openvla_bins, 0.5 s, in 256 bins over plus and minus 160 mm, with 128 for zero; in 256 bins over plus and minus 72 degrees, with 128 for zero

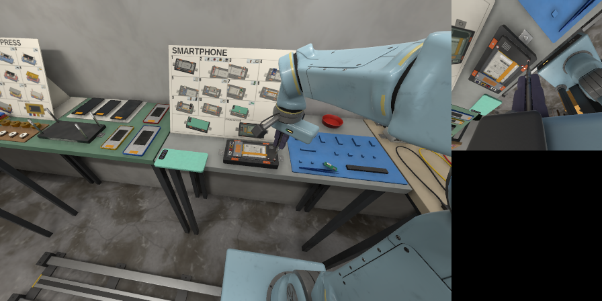R 150 -23 478, 1 69 72, 74 49 -47, 7. Base. Head 8 46. Camera 427, 0 -70 -72

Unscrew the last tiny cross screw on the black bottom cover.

127 130 126 127 62 61 0 128 128 128 128 128
